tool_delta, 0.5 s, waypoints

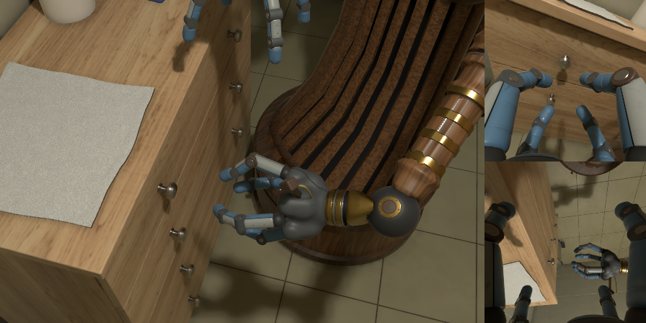R 4 569 714, -6 98 -21, 38 -17 -91, 195, tips 0 -110 179, 109 0 179, 0 109 179, -109 0 179. L -27 776 479, -91 31 28, -13 -85 51, 67, tips 0 45 179, 42 0 179, 0 -42 179, -42 0 179. Camera 837, -1 81 59, 100 1 0

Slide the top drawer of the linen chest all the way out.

R500500500 L506508539484511496499t500498500i501500500m500499500r499500500
